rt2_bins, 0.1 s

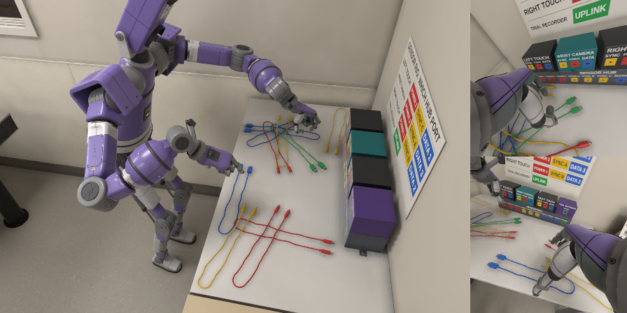R 447 -180 183, 1 34 -94, 100 6 3, 72, tips 15 -12 123, 15 105 124, 6 43 74, -10 40 66. L 664 134 147, 16 -20 -97, -76 -65 1, 14, tips 18 -26 106, 18 -67 108, 6 -43 74, -10 -40 66. Base. Camera 785 -951 1041, -26 67 -69, 94 34 -3

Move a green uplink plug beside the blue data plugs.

0 128 128 128 128 128 128 65 128 128 128 128 128 128 128 128 128 128 128 128 133 125 110 126 126 136 217 128 128 128 128 128 128 128 128 128 128 128 128 128 128 128
